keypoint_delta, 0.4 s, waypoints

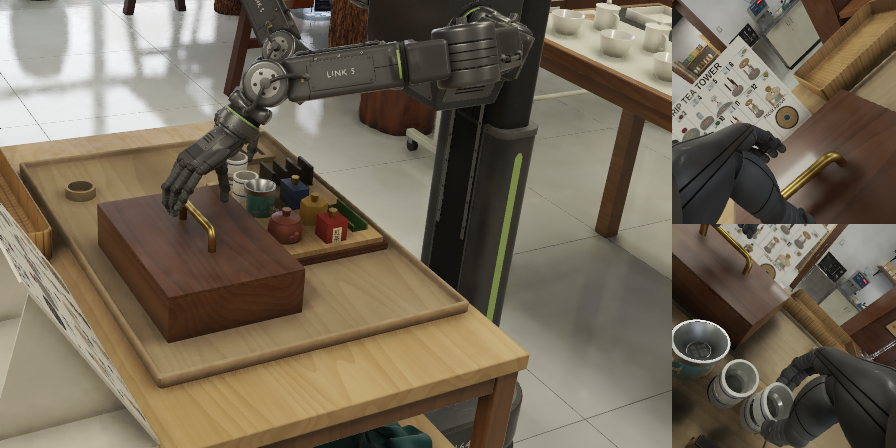R -116 730 1633, 0 100 0, -87 0 -49, 36, tips 12 13 104, 20 62 105, 6 62 105, -8 35 48, -18 35 43. L -147 674 1347, 0 100 0, 87 0 50, 74, tips 12 3 104, 18 -82 105, 3 -85 105, -10 -85 103, -24 -85 87. Base. Camera 1614, 4 46 89, 100 -9 0

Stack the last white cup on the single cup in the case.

R499504499488499493514499507t500513498i499494499m500493498r500500500l500500500 L500500500467500481533500519t500479500i500519500m500520500r500520499l501517505 B500500500
